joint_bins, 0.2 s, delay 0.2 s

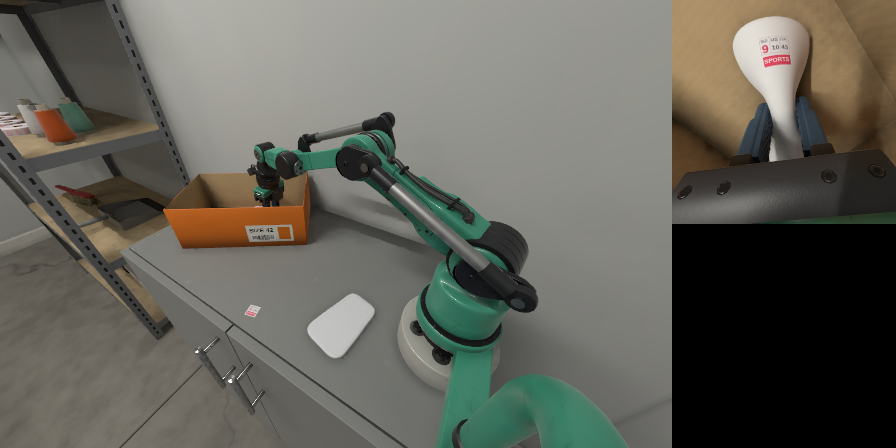R joints 13 68 110 0 82 164, 485 -113 34, 13 -3 -99, 4 -100 4, 21. Camera 45 265 402, 42 -69 -59, -85 -52 0

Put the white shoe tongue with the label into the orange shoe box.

128 129 128 128 128 128 220
